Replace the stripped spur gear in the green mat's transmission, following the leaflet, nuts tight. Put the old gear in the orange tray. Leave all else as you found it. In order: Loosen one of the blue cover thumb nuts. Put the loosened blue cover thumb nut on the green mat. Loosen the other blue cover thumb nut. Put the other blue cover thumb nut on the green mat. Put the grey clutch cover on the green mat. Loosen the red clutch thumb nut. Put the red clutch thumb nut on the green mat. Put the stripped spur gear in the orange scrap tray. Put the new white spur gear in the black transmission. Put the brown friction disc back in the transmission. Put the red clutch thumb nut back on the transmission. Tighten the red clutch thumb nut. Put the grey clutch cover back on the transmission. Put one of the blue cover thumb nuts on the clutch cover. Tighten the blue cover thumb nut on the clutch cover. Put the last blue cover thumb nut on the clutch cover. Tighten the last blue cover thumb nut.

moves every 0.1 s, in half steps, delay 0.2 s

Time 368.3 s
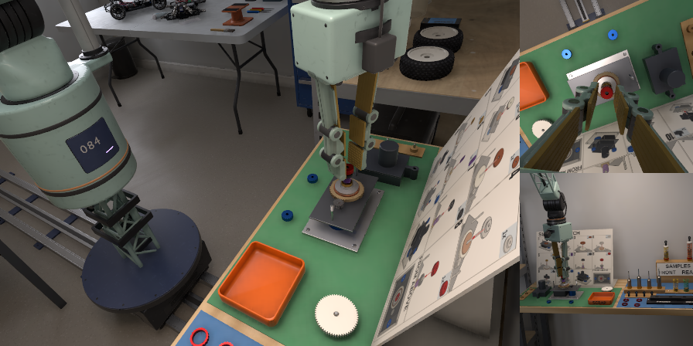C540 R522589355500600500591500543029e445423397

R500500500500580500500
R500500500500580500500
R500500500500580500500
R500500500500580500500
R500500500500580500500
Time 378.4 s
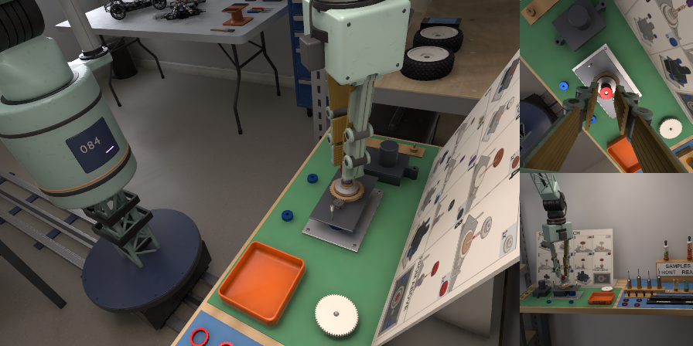C540 R521589355500600500518500402029e446423397

hold
R500500500500502500500
hold
R500500500500500500484
R500500500500496500500
R502500499500488500500
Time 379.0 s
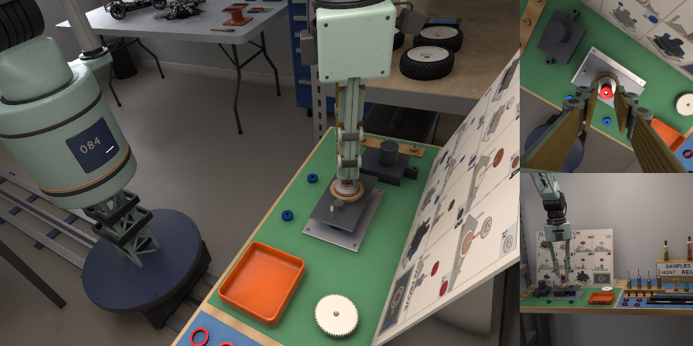C540 R521589355500600500490500401029e446424397

R502500499500462500500
R502500499500434500500
R502500499499418498500
R500500500499414498492
R500500500500414500500
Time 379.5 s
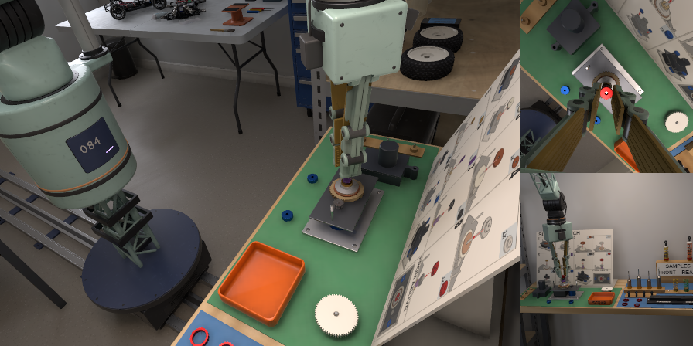C540 R521589355500600500523500403020e446424397

R502500499500416500500
R500500500500416500500
R500500500500416500500
R500500500498416501500
R500500500500416500500
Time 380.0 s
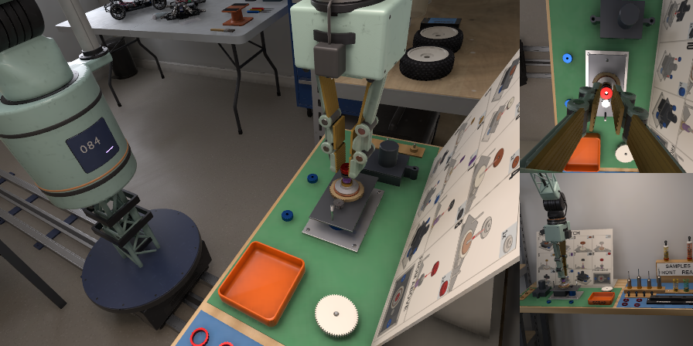C540 R521589355500600500580500440019e445423396

R500500500500416500500
R500500500500416500500
R501500502498416501500
R500500500500416500500
R500500500500416500500
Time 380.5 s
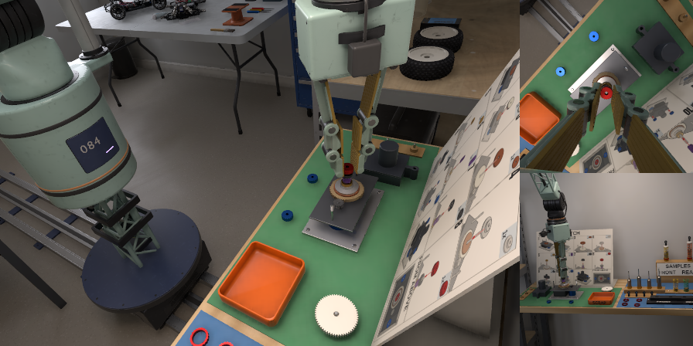C540 R522589355500600500599500512019e445423396

R500500500500416500500
R500500500498416501500
R500500500500416500500
R500500500500416500500
R500500500500416500500
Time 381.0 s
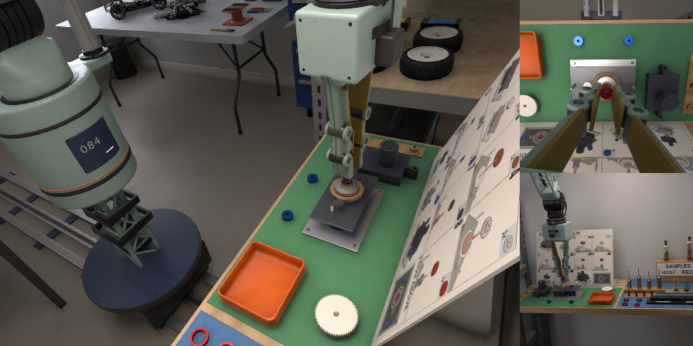C540 R522589355500600500564500577019e445423397

R500500500500416500500
R500500500500418500500
R500500500498416501500
R500500500500416500500
R500500500500416500500
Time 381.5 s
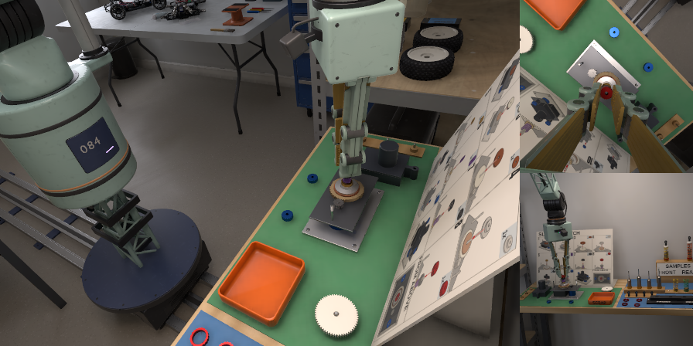C540 R522588355500600500486500599019e446424396

R500498500500416500500
R500500500498416501500
R500500500500416500500
R500500500499416498500
R499500498500416500500
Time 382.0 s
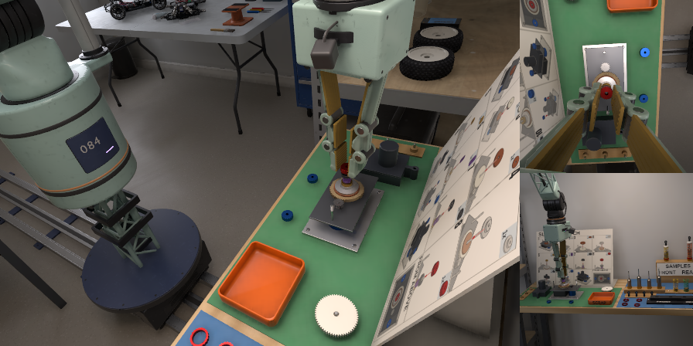C540 R522588355500600500421500561019e446424397

R499500498500416500500
R499500498500416500500
R500500500499416498500
R500500500498416499500
R500500500498416501500
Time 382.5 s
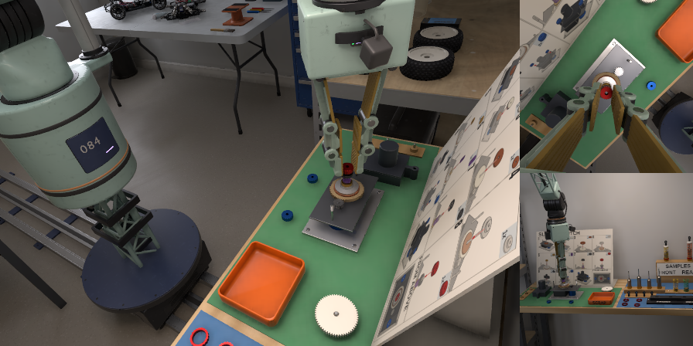C540 R522588355500600501401500489019e446424396

R500500500500422500510
R499500498500448500509
R499500498500476500500
hold
R500500500
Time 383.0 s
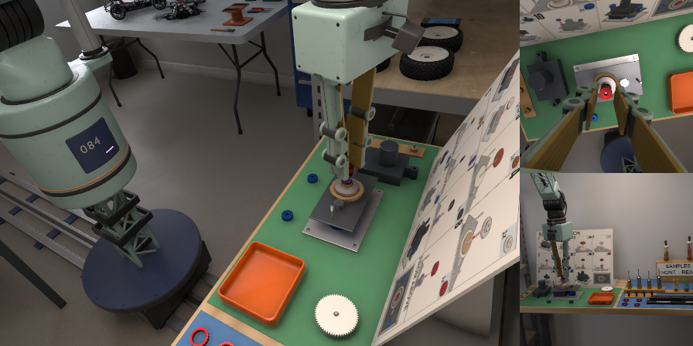C540 R521588355500600500425500434029e445423397

hold
R501500502500500500500
R500500500
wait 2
R502500499500532500500
R500500500500566500500
R500500500500580500500
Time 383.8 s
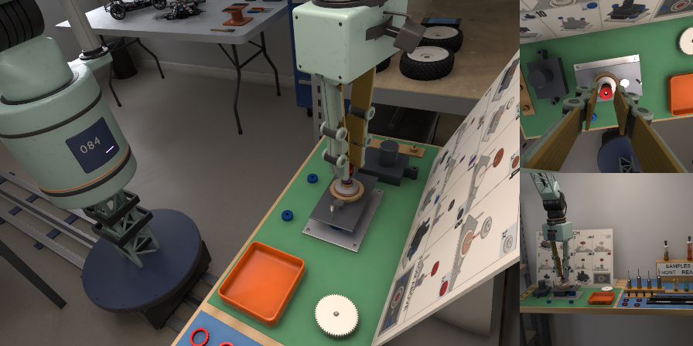C540 R521588355500600500426500433029e445423397

R500500500500580500500
R500500500500580500500
R500500500500582500500
R500500500500580500500
R500500500500580500500
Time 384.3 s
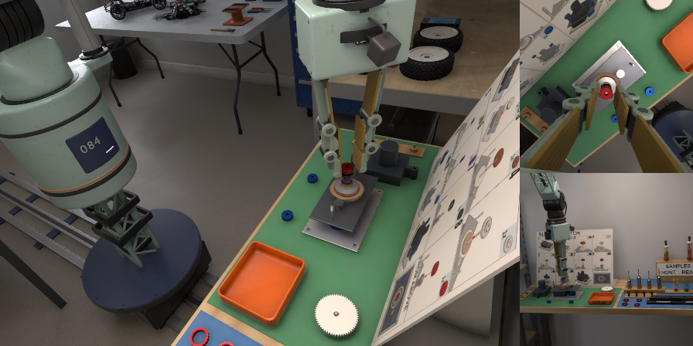C540 R522588355500600500401500485029e445423397

R500500500500580500500
R500500500500580500500
R500500500500580500500
R500500500500580500500
R500500500500580500500
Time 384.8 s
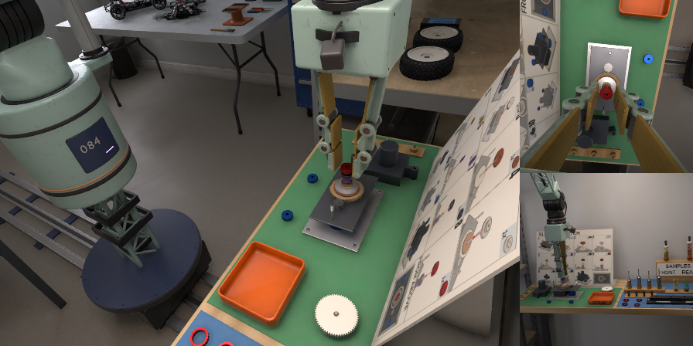C540 R522588355500600500421500561029e445423397

R500500500500580500500
R500500500500580500500
R500500500500580500500
R500500500500580500500
R500500500500580500500
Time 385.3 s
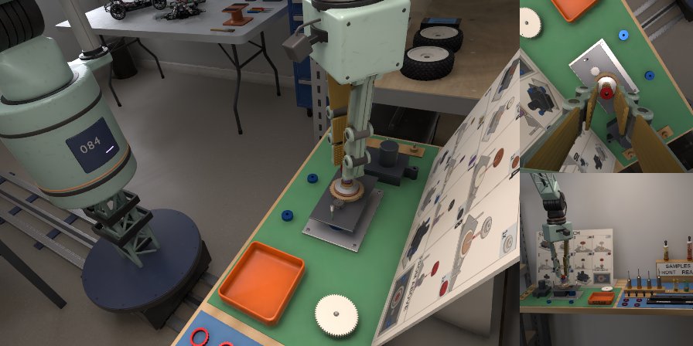C540 R522588355500600500482500598029e445423397

R500500500500580500500
R500500500500580500500
R500500500500580500500
R500500500500580500500
R500500500500580500500
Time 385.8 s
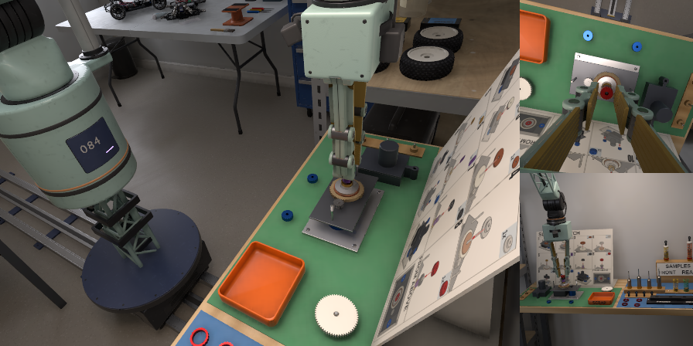C540 R522588355500600500552500585029e445423397

R500500500500580500500
R500500500500580500500
R500500500500580500500
R500500500500580500500
R500500500500580500500
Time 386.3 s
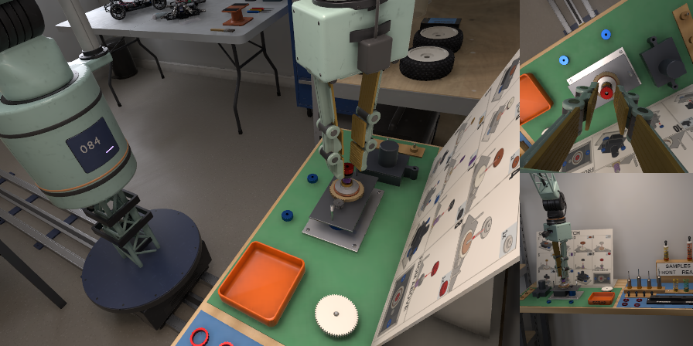C540 R521588355500600500596500529029e446423397

R500500500499580498500
R500500500499580498500
R500498500500580500500
R500500500502580499500
R500500500502580499500
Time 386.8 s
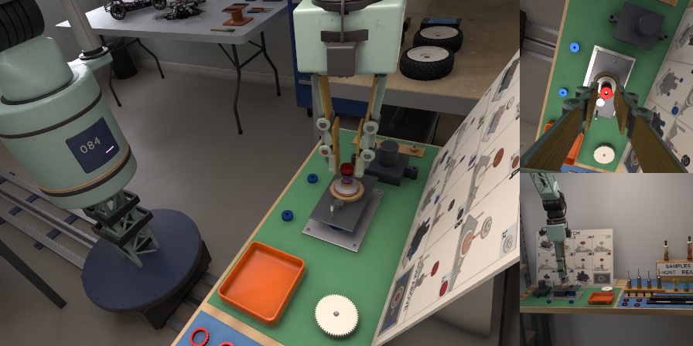C540 R522588355500600499591499458029e445423397

R500500500500580500500
R501500502500580500500
R501500502500580500500
R500500500500580500500
R500500500500574500500
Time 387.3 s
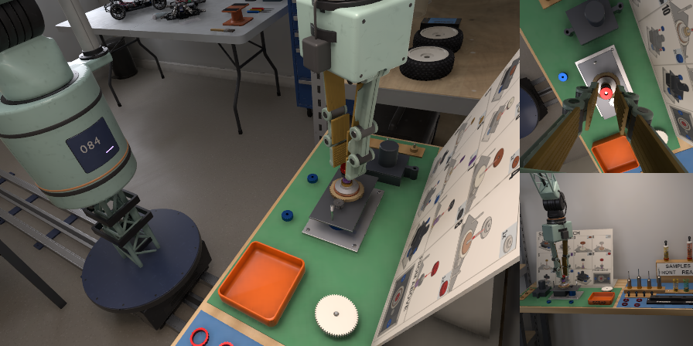C540 R522588355500600500539500408029e445423397

R500500500500548500500
hold
R500500500500502500500
hold
R500500500500498500471
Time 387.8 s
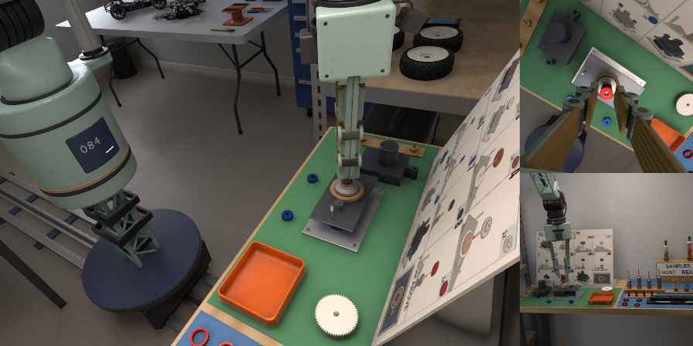C540 R522588355500600500489500401029e445423397

R500500500500496500500
R500500500500490500500
R500500500500462500500
R500500500500434500500
R500500500500418500500
R500500500500416500500
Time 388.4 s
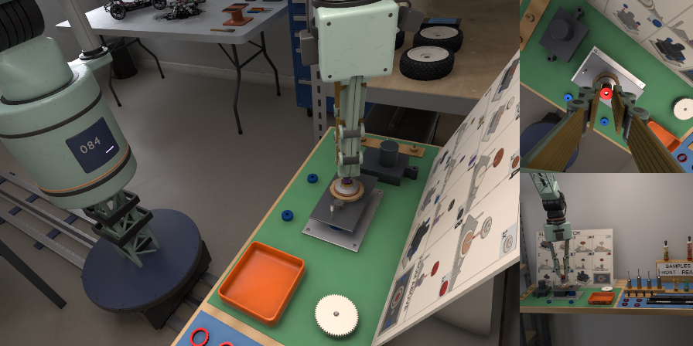C540 R522588355500600500501500400020e445423397

R500500500500416500500
R500500500500416500500
R500500500500416500500
R500500500500418500500
R500500500500418500500
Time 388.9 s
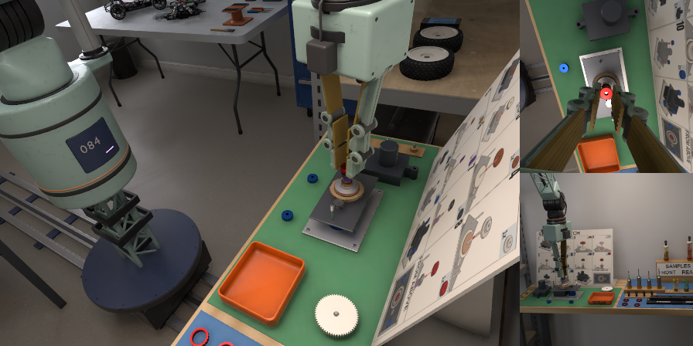C540 R522588355501600500569500428019e445423397

R500500500498416501500
R500500500498416501500
R500500500500416500500
R500500500500416500500
R500500500500416500500
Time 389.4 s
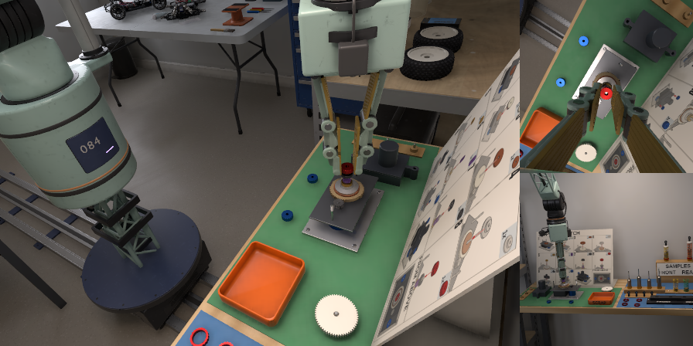C540 R522588355500600500600500495019e445423397

R500500500498418501500
R500500500500418500500
R500500500500416500500
R500500500500416500500
R500500500498416501500
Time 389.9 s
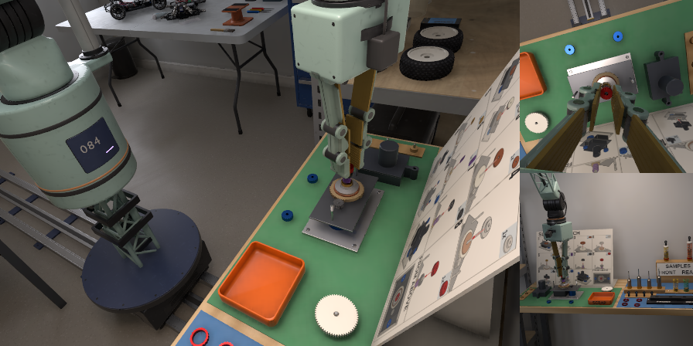C540 R521588355500600500576500565019e445423397

R500500500500416500500
R500500500500416500500
R500500500500418500500
R500500500498418501500
R500500500500416500500
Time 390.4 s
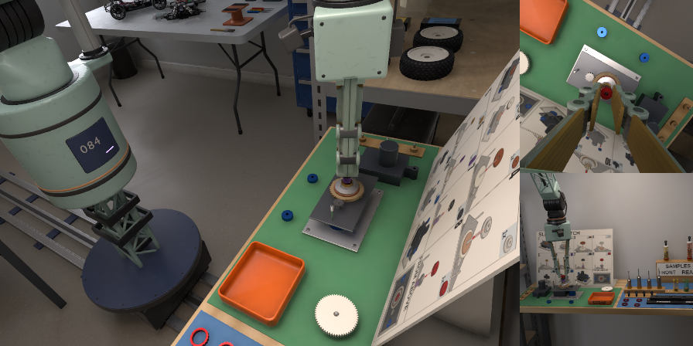C540 R521588355500600500517500599019e445423397

R500500500500416500500
R500500500500416500500
R500500500500416500500
R500500500500416500500
R500500500500418500500
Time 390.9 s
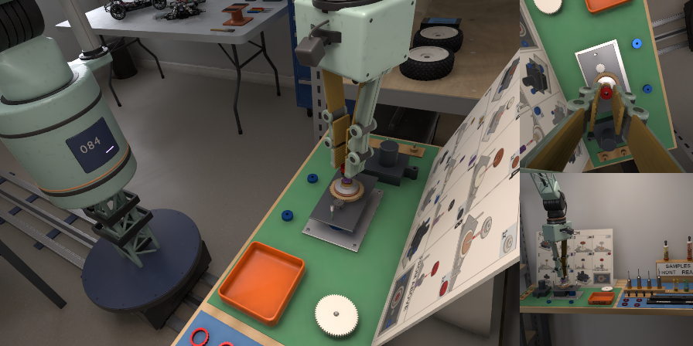C540 R522588355500600500439500579019e445423397

R500500500499418498500
R500498500500416500500
R500496500500416500500
R500496500500416500500
R500496500500422500500
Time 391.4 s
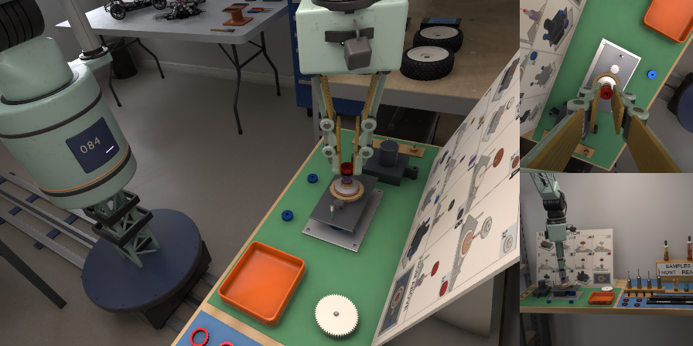C540 R521588355500600500401500515019e445423397

R500498500500452500500
R500500500500482500500
hold
hold
R498486501500502500500
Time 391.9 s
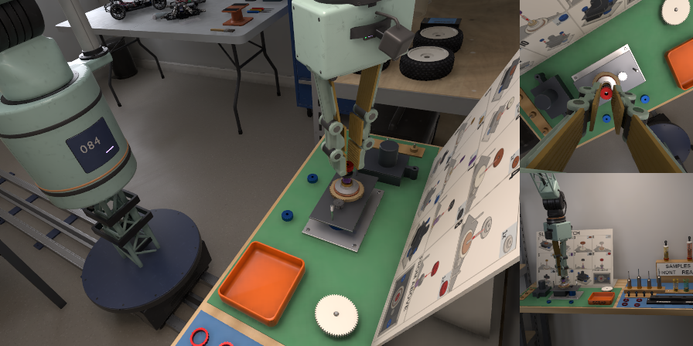C540 R521587355500600500407500464019e445423397

R494476502500508500500
R476478513500528500500
R456498522500548500500
R435526534500556500500
R422546542500554500500
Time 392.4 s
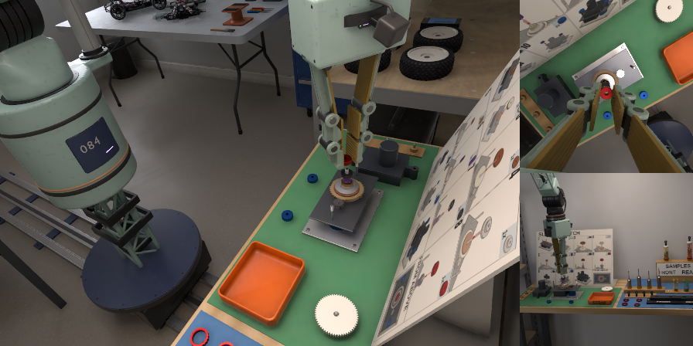C540 R520584356500600500404500471019e443420398

R429564538501536502500
R446564529
R471564514503502503500
R488562508
R498556501
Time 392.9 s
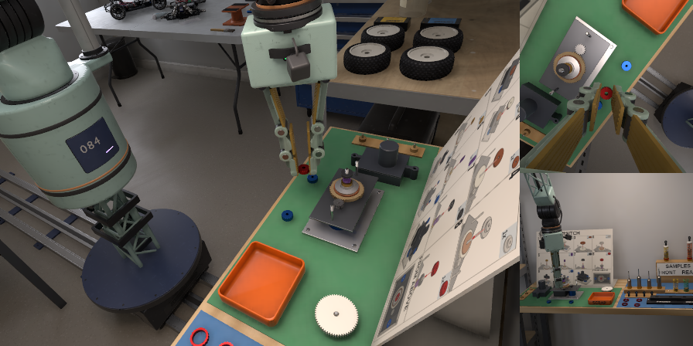C540 R503596365501600499400501508019e440417400

R500548500
R500538500
R500530500
R500520500
R500512500
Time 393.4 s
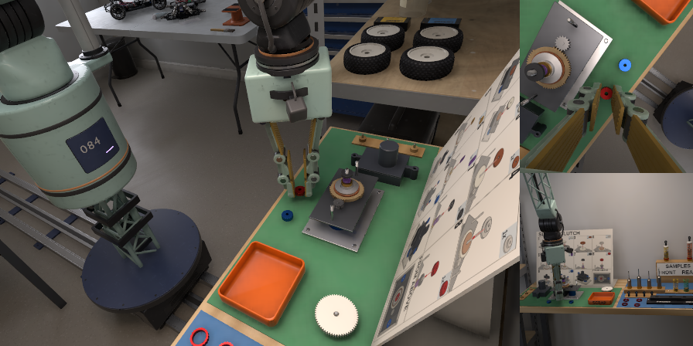C540 R502610366500600501400500508019e446425396

R500504500
hold
hold
R500500500500500500511
hold
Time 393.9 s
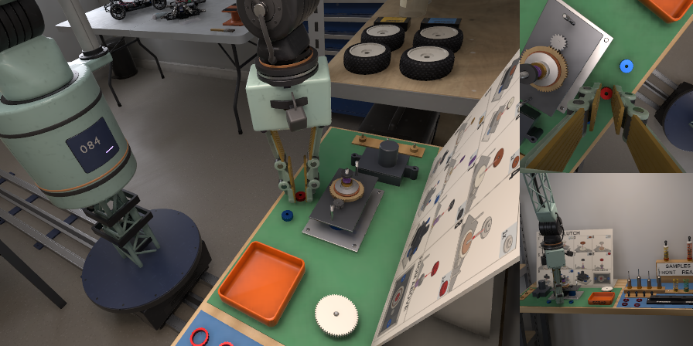C540 R502612366500600500400500508019e448427395

hold
hold
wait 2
R500488500
R500470500
R500444500
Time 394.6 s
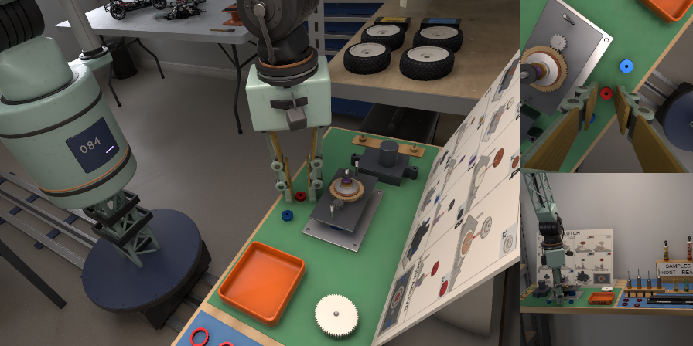C540 R502613366500600500400500508031e448427395

R502426499500504500539
R511416495501516502500
R524414487501530502500
R547426475501546502500
R563444466501558502500
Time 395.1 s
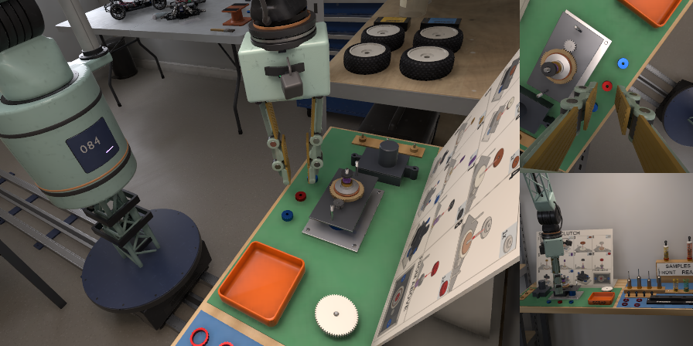C540 R502598366501600500401501512038e441418399

R573486462501550502500
R569526463500532500500
R553552473500516500500
R535558482499506498500
R516550491
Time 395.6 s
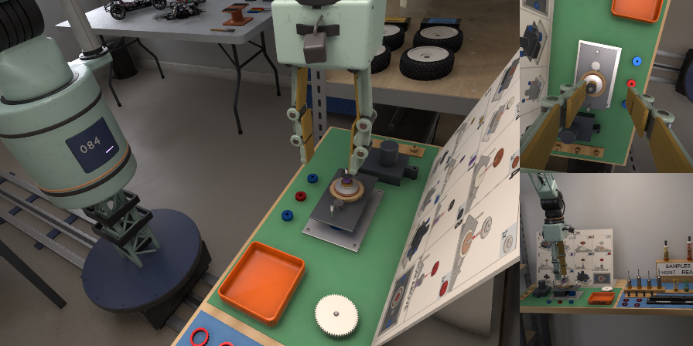C540 R517588358499600500413499549070e443421398

R505542497
R500528500
R500518500
R500508500
R500502500499500498460
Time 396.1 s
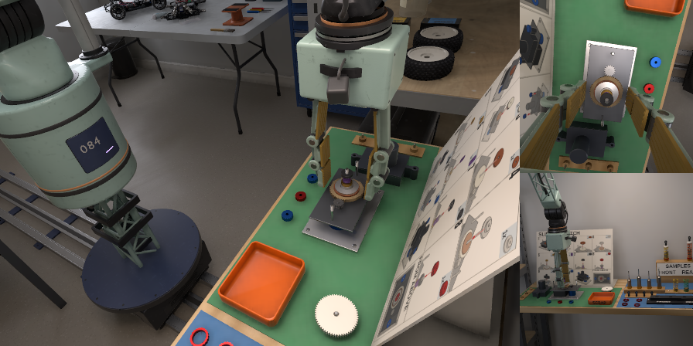C540 R522600355499600500414499551070e450430394

R500500500499500498460
R498500501500500500460
R498500501500500500460
R500502500500500500460
R500502500500500500490
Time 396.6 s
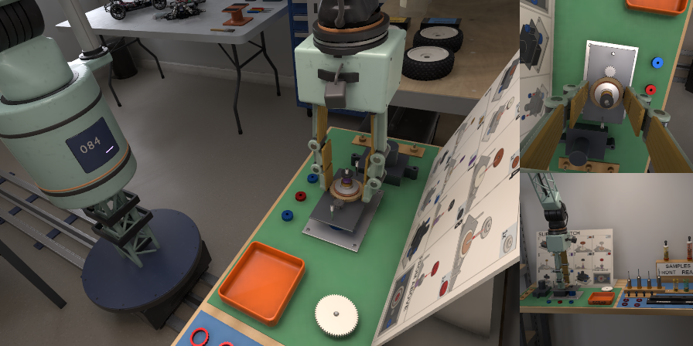C540 R522600355500600500414500551058e450430394

R500502500500500500490
R500502500500500500490
hold
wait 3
R500488500
R500472500
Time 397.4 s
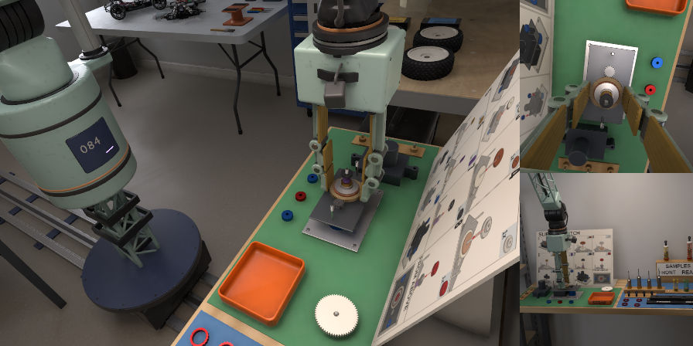C540 R521600355500600500414500552056e450430394

R500452500
R500444500
R498440499501504502500
R494444491501512502500
R477460477501534502500
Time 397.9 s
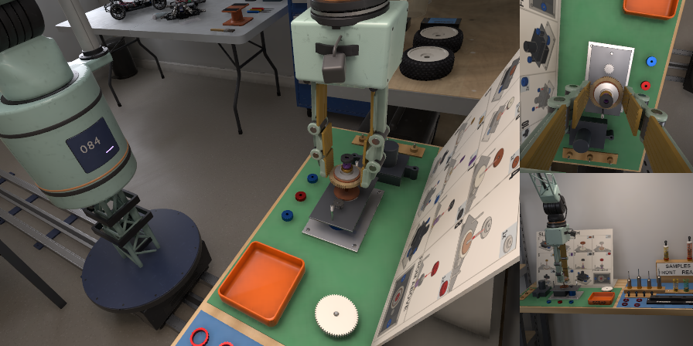C540 R521591355501600500414501552056e447425396

R461478463502552499500
R448494452502564499500
R442500447500568500500
R439508444499568502500
R437522442499564502500
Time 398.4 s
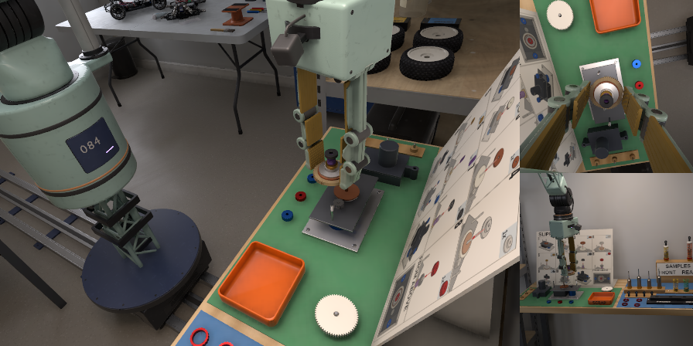C540 R513584347501600500442500581056e439419394

R439540442501546502500
R439554442501526502500
R437558442499510502500
R439556442
R442546445
